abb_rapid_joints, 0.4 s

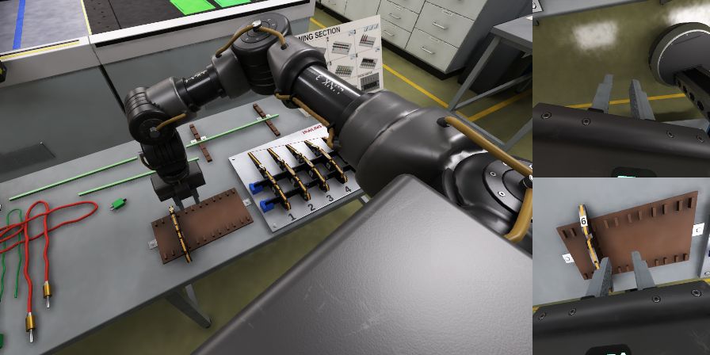R joints 89 14 -109 90 -71 -1 -3, 523 -117 943, -1 0 -100, -19 -98 0, 32. L joints 99 72 -118 124 -73 -8 -72, 367 448 973, 0 0 -100, -53 -85 0, 26. Torso joints 836. Base. Camera 109 -47 1524, 48 -39 -79, -63 -78 0
T_ROB_R: MoveAbsJ [89.1,13.9,-108.7,90.0,-71.3,-0.6,-3.0], vmax, fine, tool0;
T_ROB_R: g_MoveTo 31.5;
T_ROB_L: MoveAbsJ [99.4,71.6,-117.5,123.6,-72.7,-7.7,-71.7], vmax, fine, tool0;
T_ROB_L: g_MoveTo 26.3;
Set_torso [835.6];
Set_base [0.0,0.0,0.0];

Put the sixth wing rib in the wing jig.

T_ROB_R: MoveAbsJ [88.4,6.4,-108.1,82.0,-71.8,1.1,-3.2], vmax, fine, tool0;
